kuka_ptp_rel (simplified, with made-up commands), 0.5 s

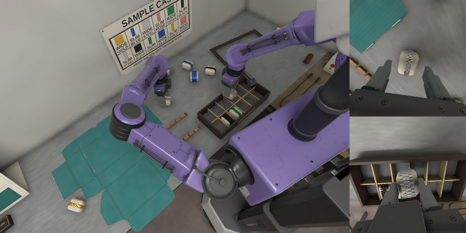R joints 169 -16 26 120 25 -51 14, 384 -68 123, 0 -1 -100, 33 -95 1, 43. L joints 114 33 53 87 -43 -83 -60, 562 189 65, 0 0 -100, 80 -60 0, 66. Torso joints 655. Base. Camera -12 357 846, 48 -17 -86, -48 -87 -10

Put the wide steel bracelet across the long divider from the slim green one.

R: PTP_REL {A1 -2.29, A2 0.31, A3 2.08, A4 -0.83, A5 -2.83, A6 1.66, A7 8.46}
R: GRIP(30.0)
L: PTP_REL {A1 0.06, A2 0.10, A3 -0.01, A4 0.14, A5 -0.05, A6 0.02, A7 0.03}
